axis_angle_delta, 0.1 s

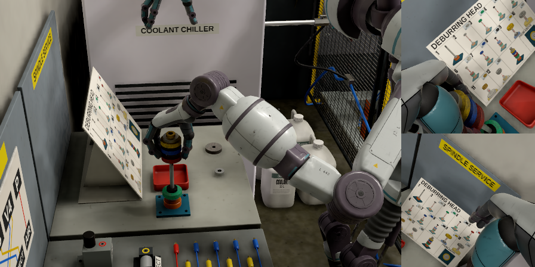R 651 -240 455, 0 0 -100, 100 0 0, 119, tips 21 -14 152, 30 130 154, 6 130 155. L 725 99 196, 0 -1 -100, -88 48 0, 50, tips 22 -21 153, 30 -91 154, 6 -91 155. Camera 960 1407 1033, -21 -84 -51, -97 24 0

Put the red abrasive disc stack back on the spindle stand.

right position: 0.0 0.0 0.0
left position: 0.1 -0.2 -0.1; gripper: 3.5; thumb: 0.1 -1.7 -0.2; index: 0.0 1.1 -0.2; middle: 0.0 0.7 -0.2
